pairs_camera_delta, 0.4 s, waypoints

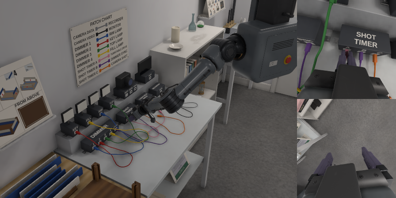R 809 -243 2268, 0 86 51, 88 -24 40, 94. L -110 124 1928, -58 44 68, 53 -43 73, 10. Base. Camera 1126, 0 -86 -51

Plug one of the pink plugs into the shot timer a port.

R: position x=-1 y=+0 z=+0 | L: position x=-1 y=-1 z=-1 rotation rx=+0.3 ry=+0.0 rz=+0.0 grip=+13 | base forward=+0 left=+0 turn_left=+0.0
